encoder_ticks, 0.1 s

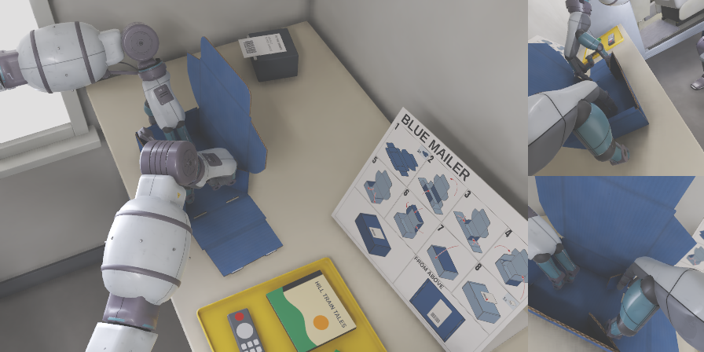R joints 41 12 -39 93 12 -78 49, 719 40 54, -4 21 -98, 100 -7 -5, 50, tips 21 10 153, 21 107 154, 9 54 93. L joints 55 33 -43 69 81 -80 -73, 731 237 27, 1 7 -100, 0 100 7, 85, tips 21 -6 153, 30 -108 155, 5 -114 154. Torso joints 553. Base. Camera 300 -715 1141, 38 50 -77, 80 -61 0
2516,2186,1602,3111,2190,1161,2603,50,21,10,153,21,107,154,9,54,93,2675,2429,1560,2829,2971,1136,1212,85,21,-6,153,30,-108,155,5,-114,154,553,0,0,2048

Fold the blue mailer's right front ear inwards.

2561,2182,1542,3092,2186,1142,2647,51,23,9,153,21,108,155,9,54,93,2680,2425,1546,2824,2949,1137,1219,88,21,-7,153,30,-106,155,5,-123,155,552,0,0,2048
